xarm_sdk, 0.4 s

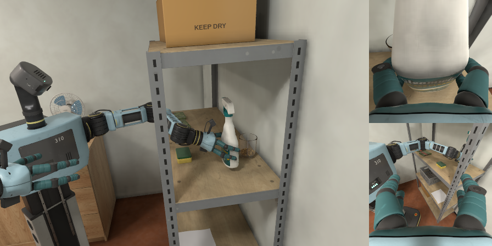R 446 -109 250, -24 94 -26, 97 26 3, 112, tips 19 -66 131, 19 66 131, -19 66 131, -19 -66 131. L 647 472 95, 71 60 -36, 64 -77 0, 96, tips 18 56 131, 19 -57 131, -19 -57 131, -19 57 132. Camera 1034 -300 548, -59 72 -37, 79 61 -7
right.set_servo_cartesian([446.2, -109.5, 250.1, 172.8, -74.9, 111.8])
right.set_gripper_position(850)
right.move_thumb(18.6, -65.8, 131.2)
right.move_index(18.6, 65.7, 131.2)
right.move_middle(-18.6, 65.7, 131.2)
right.move_ring(-18.6, -65.7, 131.2)
left.set_servo_cartesian([646.5, 472.1, 95.3, 179.8, -68.7, 40.3])
left.set_gripper_position(733)
left.move_thumb(18.5, 55.9, 130.6)
left.move_index(18.6, -56.5, 131.3)
left.move_middle(-18.6, -56.5, 131.5)
left.move_ring(-18.6, 56.7, 131.6)

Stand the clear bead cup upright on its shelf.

right.set_servo_cartesian([446.0, -111.4, 249.8, 172.4, -75.0, 112.2])
left.set_servo_cartesian([665.7, 417.5, 77.6, 179.8, -68.6, 39.3])
left.set_gripper_position(618)
left.move_thumb(18.6, 15.9, 129.2)
left.move_index(18.6, 2.6, 123.5)
left.move_middle(-18.6, 2.7, 123.2)
left.move_ring(-18.6, -3.5, 122.4)
